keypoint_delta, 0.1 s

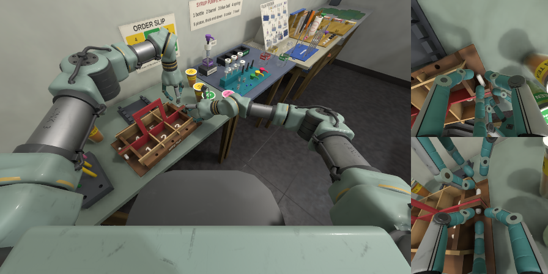R -84 474 494, -80 48 35, 58 77 27, 21, tips 0 -19 146, 16 10 147, -16 9 146. L -147 438 551, -2 100 -2, 56 3 83, 26, tips 0 20 147, 20 -10 147, -20 -10 146. Base. Head 0 54. Camera 512, 0 81 58, 100 0 0

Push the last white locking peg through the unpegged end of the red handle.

R499500500498497499503504502t500497501i500500500m498501501 L499501501487499499507499499t500500500i498500500m502501500 B500500500
